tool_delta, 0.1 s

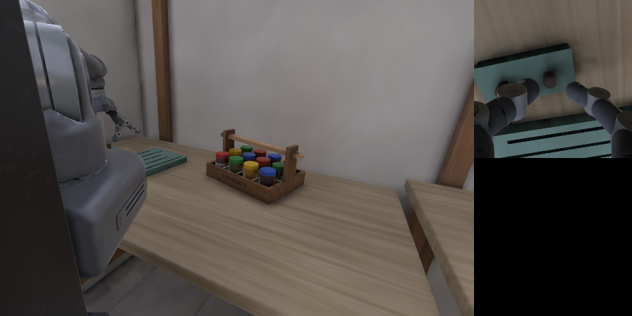R -543 279 980, 6 100 7, 67 -9 74, 28, tips 0 -27 176, 30 124 157, 0 24 178, -30 122 160. Base. Camera 364, 2 33 94, 100 -5 0

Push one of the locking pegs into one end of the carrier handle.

R499497516500499500501t500500500i500500500m500500499r500503497 B500500500
